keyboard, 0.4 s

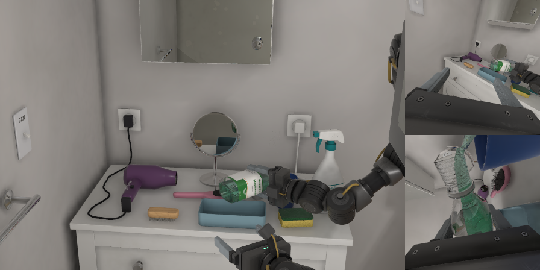R 149 680 1449, -79 2 61, 6 100 4, 68. L 83 634 1044, -47 4 88, 88 0 47, 100. Camera 800, 0 35 94, 100 0 0

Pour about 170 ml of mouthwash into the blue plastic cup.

R> f2 i1 l1 x3
